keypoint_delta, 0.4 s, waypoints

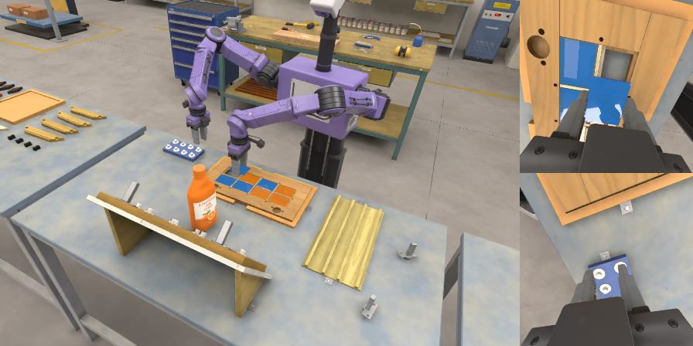R -229 757 1209, 0 100 0, -58 0 -81, 35. L -51 799 1070, 1 100 0, 46 -1 89, 52. Base. Camera 865, 2 61 79, 100 -4 0

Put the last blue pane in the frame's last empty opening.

R500500500 L474528524495499494500499504 B500500500
